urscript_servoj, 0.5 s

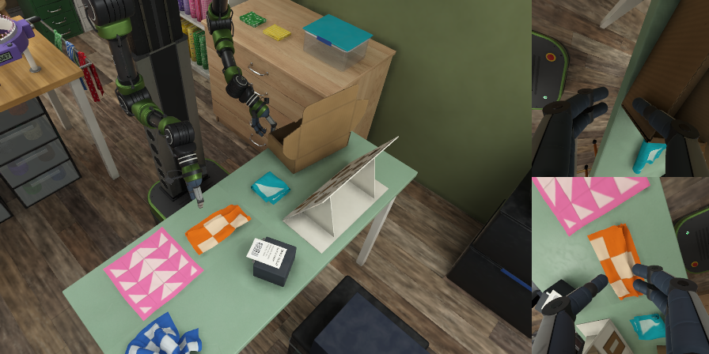R joints 5 -9 118 -13 -61 -163, 498 -283 160, 17 -6 -98, -92 34 -17, 32, tips 0 -25 146, 12 24 147, -12 24 147. L joints -28 -37 114 -62 -43 -103, 342 198 52, 36 9 -93, 89 24 37, 32, tips 0 25 145, 12 -24 147, -12 -24 147. Torso joints 723. Base. Camera 1194 -672 1204, -45 46 -77, 70 72 2
servoj([0.0818, -0.1497, 2.0621, -0.2304, -1.0676, -2.8501]) # right
rq_move(191) # right
set_thumb([0.000, -0.025, 0.146]) # right
set_index([0.012, 0.024, 0.147]) # right
set_middle([-0.012, 0.024, 0.147]) # right
servoj([-0.4843, -0.6406, 1.9981, -1.0776, -0.7495, -1.7892]) # left
rq_move(191) # left
set_thumb([0.000, 0.025, 0.145]) # left
set_index([0.012, -0.024, 0.147]) # left
set_middle([-0.012, -0.024, 0.147]) # left
set_torso([0.723])
set_base([0.000, 0.000, 0.0000])

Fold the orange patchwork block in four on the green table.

set_index([0.012, 0.023, 0.147]) # right
set_middle([-0.012, 0.023, 0.147]) # right
servoj([-0.5312, -0.5283, 1.9462, -1.0380, -0.8194, -1.8324]) # left
set_index([0.012, -0.023, 0.147]) # left
set_middle([-0.012, -0.024, 0.146]) # left
set_base([0.000, 0.000, 0.0002])
